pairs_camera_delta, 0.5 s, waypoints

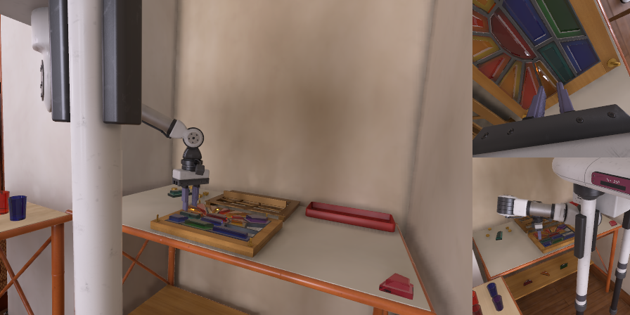R -152 158 864, -6 99 10, -77 1 -64, 22. Base. Camera 297, 6 -99 -10

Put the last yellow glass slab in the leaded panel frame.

position x=-1 y=+11 z=+1 rotation rx=+0.1 ry=+0.0 rz=+0.0 grip=-22 | base forward=+0 left=+0 turn_left=+0.0
